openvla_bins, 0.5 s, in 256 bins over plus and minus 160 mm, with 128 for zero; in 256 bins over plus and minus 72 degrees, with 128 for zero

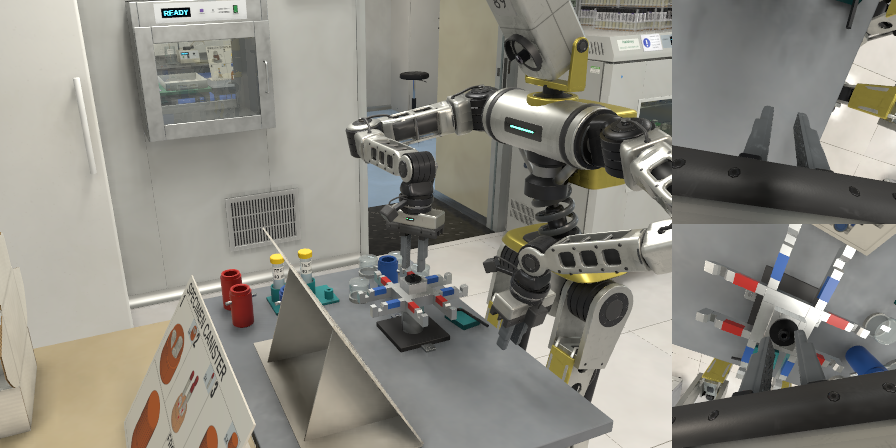R 163 84 1299, 1 94 33, -84 -17 51, 24. L 338 226 1204, -10 81 58, 87 -21 44, 24. Base. Camera 722, -3 -93 -36

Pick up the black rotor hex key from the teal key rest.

129 119 129 115 96 126 55 128 128 128 128 128 128 55 128 128 128
